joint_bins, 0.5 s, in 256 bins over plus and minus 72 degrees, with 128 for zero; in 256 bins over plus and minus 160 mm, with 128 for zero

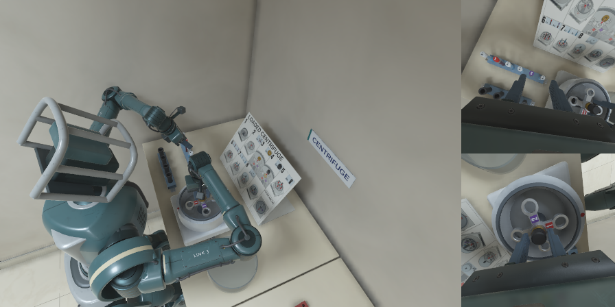R joints 89 19 -82 110 -88 97 -163, 364 -12 161, -1 1 -100, -96 28 1, 37. L joints 98 58 -74 133 -100 95 74, 409 201 251, 49 0 -87, 0 -100 1, 48. Torso joints 354. Base. Camera 130 -538 1050, 38 55 -75, 84 -53 3

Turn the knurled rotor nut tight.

128 128 128 128 128 128 127 0 128 128 128 128 128 128 128 112 128 128 128 128
